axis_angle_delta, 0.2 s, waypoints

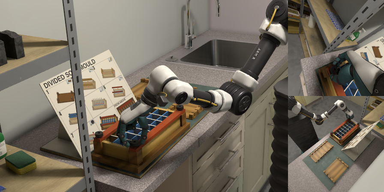R 571 -361 112, -1 0 -100, 79 -61 0, 31, tips 15 24 125, 24 69 125, 7 69 126, -10 40 65, -21 39 59. Base. Camera 1407 628 815, -62 -68 -39, -73 69 -6

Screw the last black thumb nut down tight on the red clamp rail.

position: 0.0 0.0 0.0; rotation: 0.00 0.00 1.00 30.0; gripper: 3.1; thumb: 0.0 0.0 0.0; index: 0.0 0.0 0.0; middle: 0.0 -0.1 0.0; ring: 0.0 0.0 0.2; little: 0.0 0.0 0.1
base: 0.0 0.0 0.0
